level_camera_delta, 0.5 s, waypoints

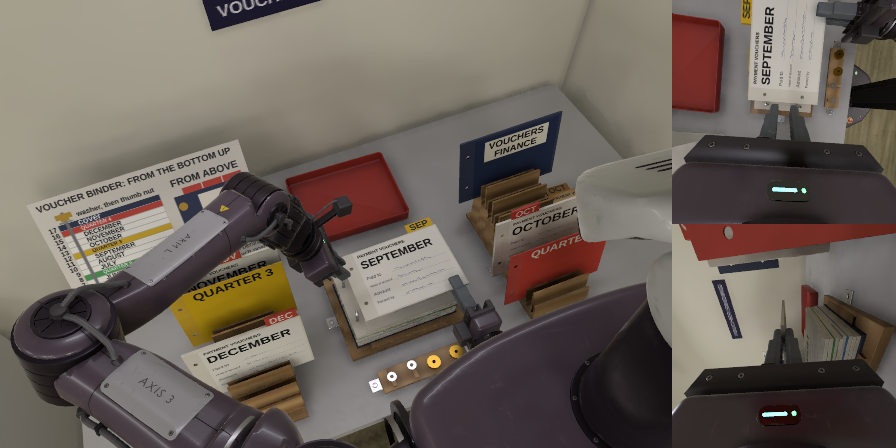R 147 921 493, -34 0 94, 0 100 0, 4. L -65 833 486, 38 92 13, 33 0 -94, 16. Base. Camera 1034, -7 82 57, 100 9 0

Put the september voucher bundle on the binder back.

R481508491500501500496 L500500500500500500500 B500500500
